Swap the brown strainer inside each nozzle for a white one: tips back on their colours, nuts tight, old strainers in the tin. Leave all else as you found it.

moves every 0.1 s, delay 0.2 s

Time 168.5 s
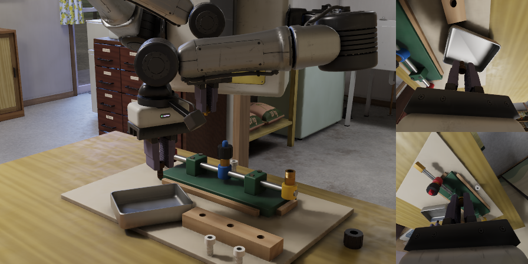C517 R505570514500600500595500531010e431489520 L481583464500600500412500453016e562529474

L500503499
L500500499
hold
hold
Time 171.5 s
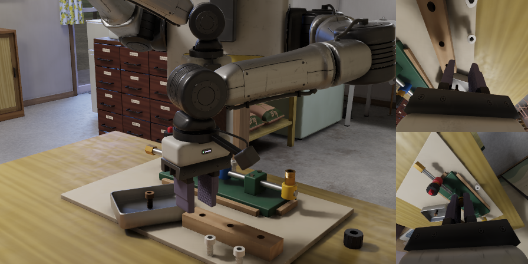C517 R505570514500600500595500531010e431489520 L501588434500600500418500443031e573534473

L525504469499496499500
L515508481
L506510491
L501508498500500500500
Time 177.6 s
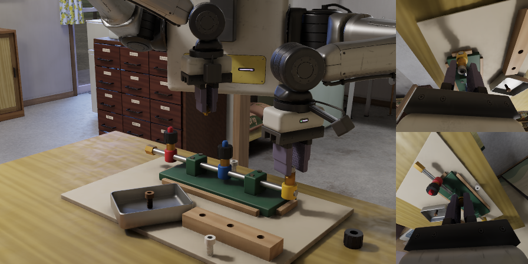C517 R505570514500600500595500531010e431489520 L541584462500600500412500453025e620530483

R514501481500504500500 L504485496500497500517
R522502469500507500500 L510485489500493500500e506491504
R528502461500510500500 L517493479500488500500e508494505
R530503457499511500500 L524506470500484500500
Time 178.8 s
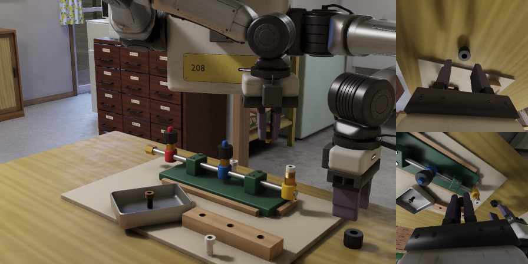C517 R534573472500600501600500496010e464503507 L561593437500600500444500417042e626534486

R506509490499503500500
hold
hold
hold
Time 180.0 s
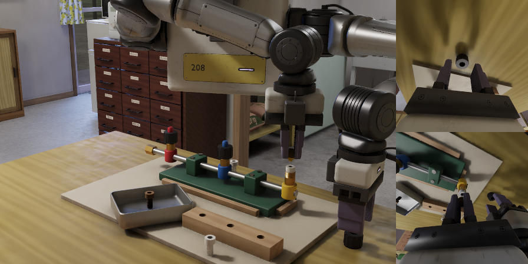C517 R541577462500600500599500487010e474511506 L562597436500600500446500416042e625536486

R500506500 L500516499
R500505500 L500511500
R500503500 L500505500
hold
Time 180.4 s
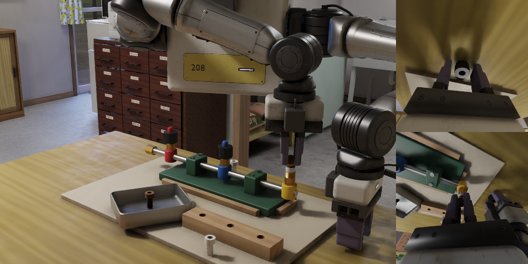C517 R541580463500600500599500487010e474512505 L562604436500600500446500416042e625539486

R500501500
L500500500500500500460
L500500500500500500460
L500500500500500500460
L500500500500500500460
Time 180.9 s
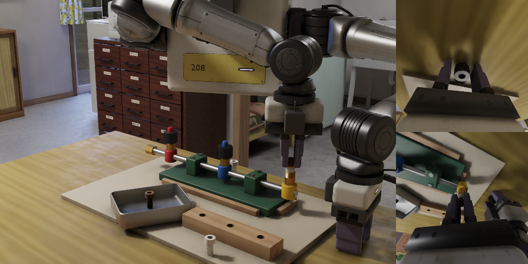C517 R541581463500600500599500487010e474513505 L562605436500600500446500416042e624540486

hold
hold
hold
hold
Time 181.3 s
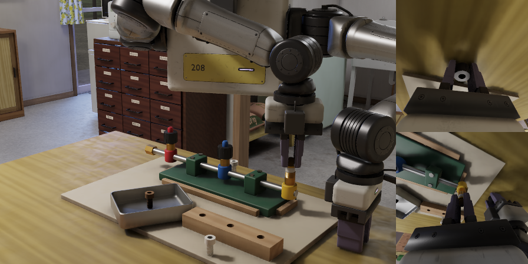C517 R541581463500600500599500487010e474513505 L562605436500600500446500416028e624540486

R500501500500500500512
hold
hold
hold
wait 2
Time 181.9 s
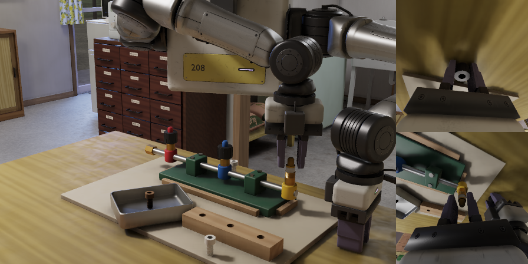C517 R541581463500600500599500487022e474513505 L562605436500600500446500416027e624540486

R500495500 L500497500
R500488500 L500491500500499500500
R494483502500500500504 L499480500500498500500
R484484507 L498469502500496500500
R471487511 L494461507500495500500
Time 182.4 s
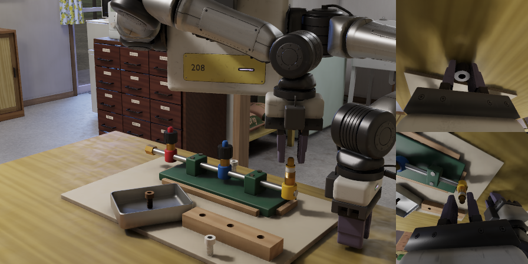C517 R541578463500600500599500487022e474512505 L562602436500600500447500415027e625539486

R461491515e459479506 L490458512500494500500e502479501
R455493518 L484460518500493500500
R453495519 L480466525501493500500
R453496519 L475473531501493500500
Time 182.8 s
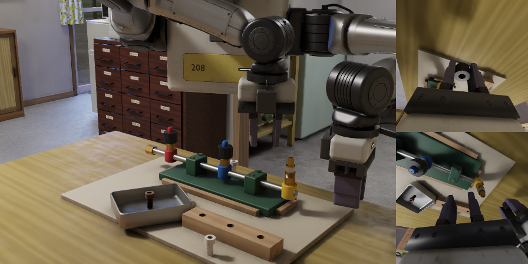C517 R527573468500600499599500487026e462504507 L559586440500600499454499411027e626532487

R453496518e455488514 L472480534500493500500
R453496518e457488517 L471486534500494500500
R453496518e457489519 L473491532501494500500
R453496518e457492521 L480497525501496500500
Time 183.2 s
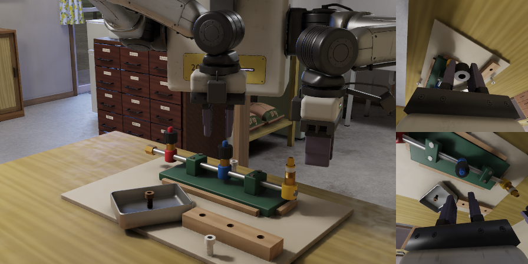C517 R507571476500600499599500487026e442498512 L548575453500600499464499407027e624526486

R453495518e458494523 L489503514501498500500
R453496519e458497525 L495506506500499500500
R454496519e460497527 L498504502
R456498518e463499528
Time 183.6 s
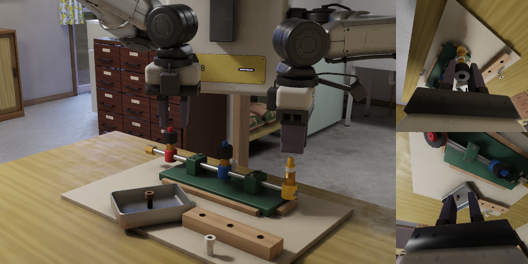C517 R487569484500600499599500487026e423494522 L541574462500600500469500405027e620525484

R458500516e466502527
R466503513e473504522
R478505508
R490505504
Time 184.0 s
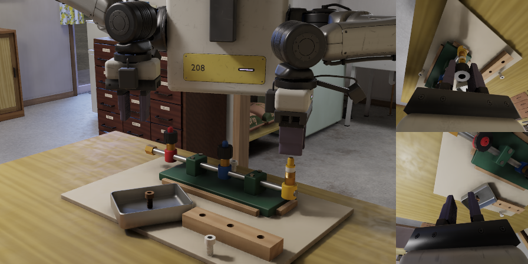C517 R468568492500600500599500487026e406494534 L541575462500600500469500405027e620525484

hold
hold
hold
hold
L500504500500497500500
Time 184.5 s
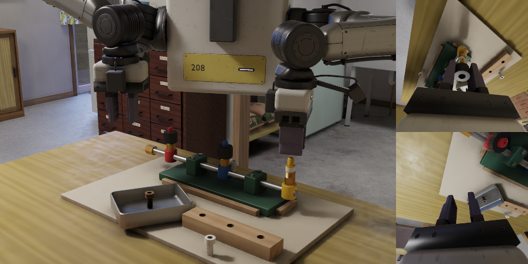C517 R464570494500600500599500487026e401495538 L541575462500600500469500405027e620525484

L500509500500494500500
L500512500500493500500
L499513500500492500500
L499514500500491501500
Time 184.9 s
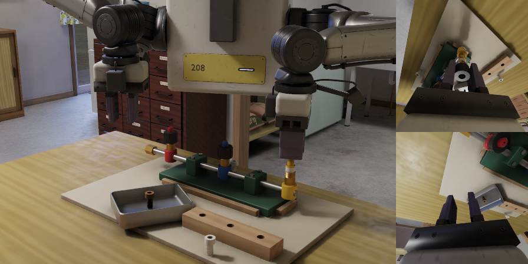C517 R464570493500600500599500487026e401495538 L541577462500600500475500403027e620526484

L500514500500491501500
L501512500500493500500
L500508500500495500500
L500504500500497500500
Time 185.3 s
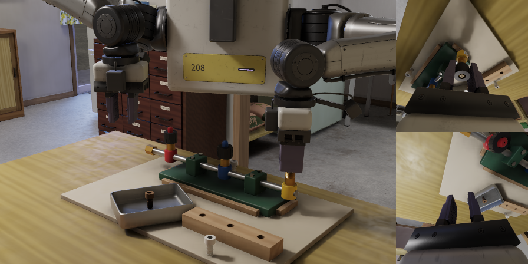C517 R464570493500600500599500487026e401495538 L541583462500600500487500401027e620529483

hold
L500502500
hold
L500502500500504500500
L500502500500523500500e500499500
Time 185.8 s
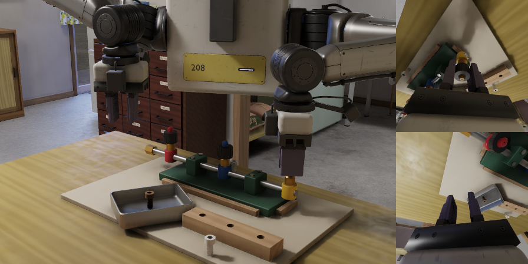C517 R464570493500600500599500487026e401495538 L541584462500600500491500400027e620530483

L500502500500544500500
L500502500500555500500
L500502500500557500500e500500500
L500502500500556500500
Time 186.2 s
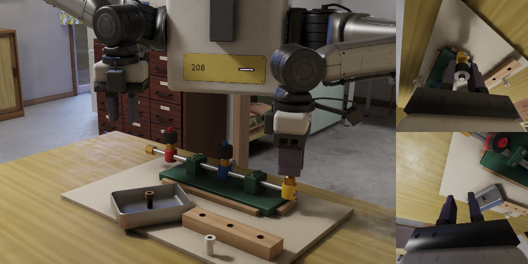C517 R464570493500600500599500487026e401495537 L541584462500600500460500409027e619529483

L500502500500557500500
L500502500500557500500
L500502500500556500500e500499500
L500502500500557500500
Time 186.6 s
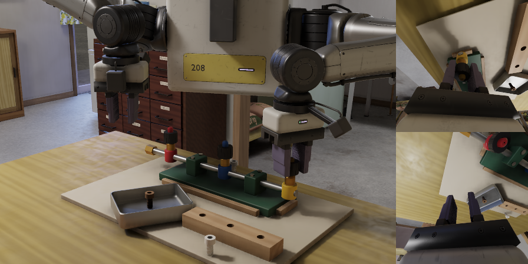C517 R464570493500600500599500487026e401495538 L541584462500600500405500469028e619530483

L500502500500557500500
L500501500500557500500
L500501500500556500500e500501500
L500501500500557500500
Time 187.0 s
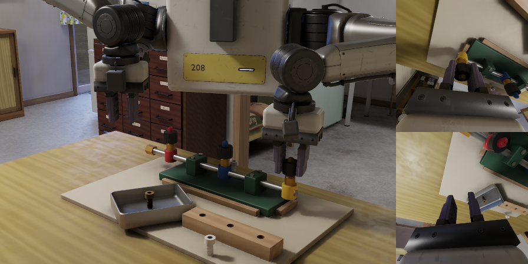C517 R464570493500600500599500487026e401495538 L541584462500600500413500550028e619530483

L500501500500557500500
L500501500500557500500e500498500
L500501500500557500500
L500501500500557500500
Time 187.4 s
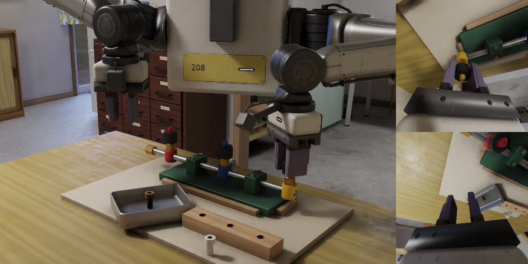C517 R464570493500600500599500487026e401495537 L541585462500600500478500598028e620531483

L500501500500556500500
L500501500500556500500
L500501500500556500500e499498500
L500501500500556500500
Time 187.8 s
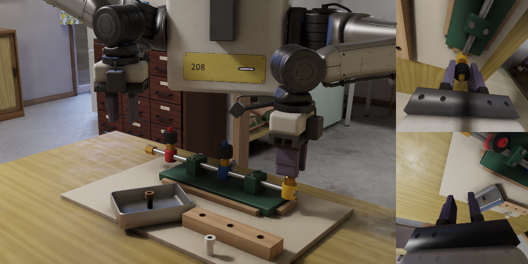C517 R464570493500600500599500487026e401495537 L541585462500600500558500581028e620531483

L500501500500556500500
L500501500500556500500
L500501500500556500500
L500501500500556500500e500500500
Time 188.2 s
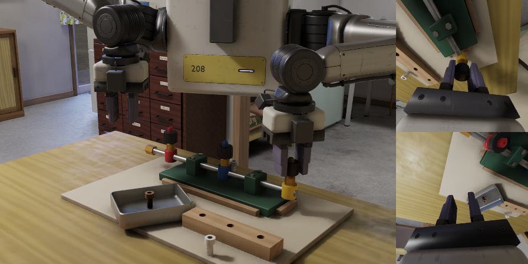C517 R464570493500600500599500487026e401495538 L541585462500600500599500511028e620531483

L500501500500556500500
L500501500500556500500
L500501500500552500510e500499500
L500501500500532500500
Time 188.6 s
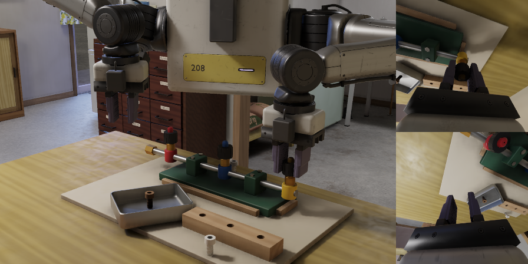C517 R464570493500600500599500487026e401495538 L541585462500600500575500434028e620531483

L500501500500512500500
hold
hold
hold
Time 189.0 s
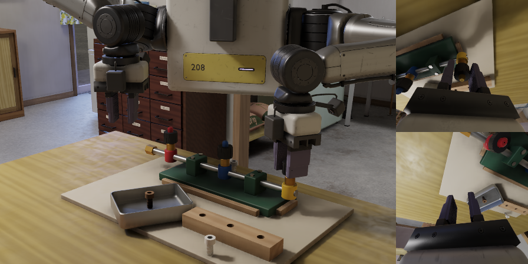C517 R464570493500600500599500487026e401495537 L541585462500600500534500406038e620531483

L500499500500477500500
L500499500500455500500
L500500500500447500500
L500500500500447500500e500499500
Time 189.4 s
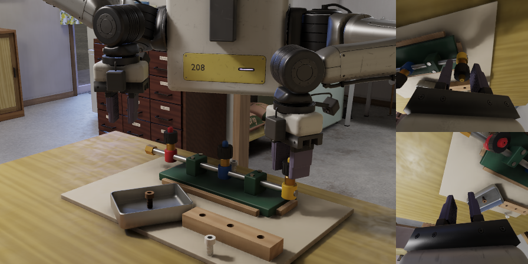C517 R464570493500600500599500487026e401495537 L541585462500600500554500416038e620531483

L500500500500446500500
L500500500500446500500
L500500500500446500500e500498500
L500500500500446500500
